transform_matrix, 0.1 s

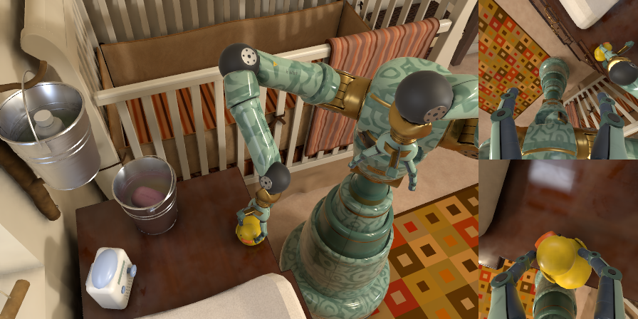R 401 -252 59, 35 -16 -92, -40 -91 0, 45, tips 0 -29 97, 0 27 97. L 354 -39 364, 0 0 -100, -1 -100 0, 83, tips 0 50 96, 0 -49 97. Camera 778 -89 868, -55 -27 -79, -45 89 0
right matrix: 0.845 -0.404 0.349 0.401 -0.372 -0.915 -0.158 -0.252 0.383 0.003 -0.924 0.059; gripper: 0.045; thumb: 0.000 -0.029 0.097; index: 0.000 0.027 0.097
left matrix: 1.000 -0.006 -0.002 0.354 -0.006 -1.000 -0.001 -0.039 -0.002 0.001 -1.000 0.364; gripper: 0.083; thumb: 0.000 0.050 0.096; index: 0.000 -0.049 0.097

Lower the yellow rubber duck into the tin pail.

right matrix: 0.845 -0.404 0.351 0.401 -0.372 -0.915 -0.156 -0.252 0.384 0.001 -0.923 0.059; gripper: 0.025; thumb: 0.000 -0.024 0.097; index: 0.000 0.021 0.097
left matrix: 1.000 -0.006 -0.003 0.354 -0.006 -1.000 -0.001 -0.039 -0.003 0.001 -1.000 0.364
